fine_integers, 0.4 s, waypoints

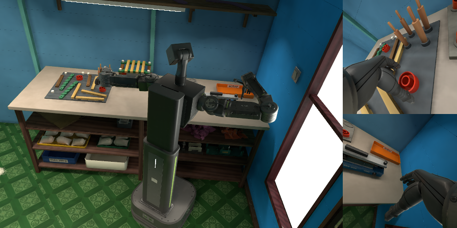R 451 -300 276, 0 0 -100, 100 0 0, 81, tips 13 -10 103, 18 89 104, 3 90 105, -11 90 102, -24 88 86. L 204 788 58, 1 0 -100, -19 -98 0, 77, tips 13 6 105, 18 -84 105, 3 -84 105, -11 -84 103, -24 -84 88. Base. Camera -1134 -584 1184, 71 37 -59, 52 -85 8
45090,-30018,27577,-22224,-22193,35,8060,1254,-1035,10329,1775,8899,10427,331,8962,10528,-1054,8990,10218,-2367,8784,8576,20421,78818,5764,31277,-2936,88,7677,1297,563,10465,1754,-8352,10532,306,-8395,10547,-1080,-8427,10257,-2373,-8387,8756,0,0,0

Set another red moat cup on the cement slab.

45085,-30008,27583,-22219,-22187,34,8060,1252,-1034,10329,1776,8898,10428,330,8961,10529,-1056,8989,10218,-2367,8783,8577,20539,78728,3809,31311,-2940,-47,6812,1297,163,10465,1754,-7852,10532,306,-7994,10547,-1080,-8027,10257,-2273,-6787,9156,-13,12,1
